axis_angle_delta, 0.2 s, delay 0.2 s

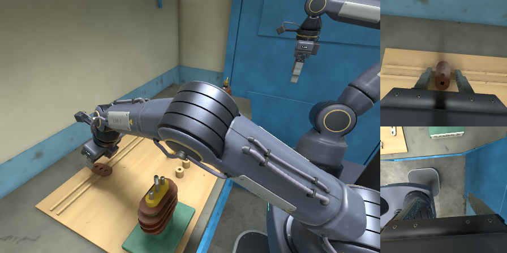R 199 -320 288, 0 0 -100, 0 -100 0, 110. L 722 187 70, 50 -1 -86, -1 -100 0, 54. Base. Camera 250 502 534, 34 -76 -56, -91 -42 2

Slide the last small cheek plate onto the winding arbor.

right position: 0.0 0.0 0.0; rotation: -0.29 -0.96 0.05 0.1
left position: -0.1 0.0 -1.4; rotation: -0.48 0.04 0.88 0.1
base: 0.0 0.0 0.0
